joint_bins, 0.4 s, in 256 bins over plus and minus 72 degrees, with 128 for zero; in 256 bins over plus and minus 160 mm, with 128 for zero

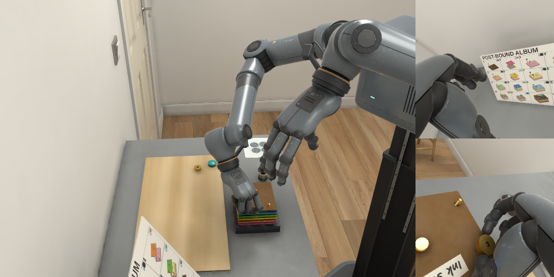R joints 21 67 -44 109 94 -54 -58, 456 -218 935, 0 0 -100, 8 100 0, 16, tips 17 24 108, 26 69 109, 6 43 73, -13 40 66. L joints 98 57 -64 86 -102 85 -129, 603 60 1367, 0 0 -100, -100 0 0, 96, tips 17 13 122, 29 -106 123, 6 -107 125, -18 -107 121. Torso joints 818. Base. Camera 1103 477 1858, -49 -66 -58, -79 61 -3

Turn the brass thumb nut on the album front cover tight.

145 115 122 110 136 91 82 42 128 128 128 128 128 128 128 128 128 128 128 128 128 128 128 129 128 128 128 255 128 128 128 128 128 128 128 128 128 128 128 128 128 128 128 128
